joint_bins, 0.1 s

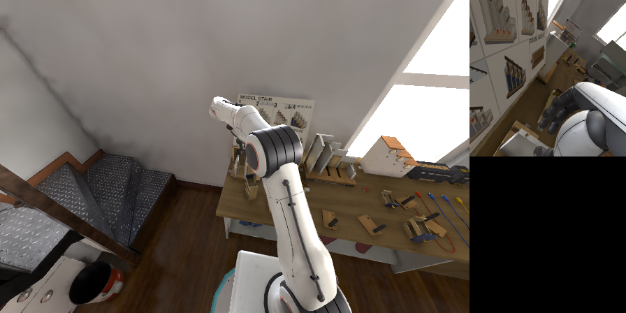R joints -31 40 70 -67 111 91, 645 210 195, 0 0 -100, 0 -100 0, 32, tips 21 39 176, 34 93 178, 9 93 178, -14 57 93, -30 56 84. Torso joints 525. Base. Camera 21 172 793, 69 12 -71, 18 -98 0

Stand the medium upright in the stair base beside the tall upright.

128 130 131 131 122 133 49 128 128 128 128 127 128 128 126 128 128 128 128 128 128 128 128 128 128 128
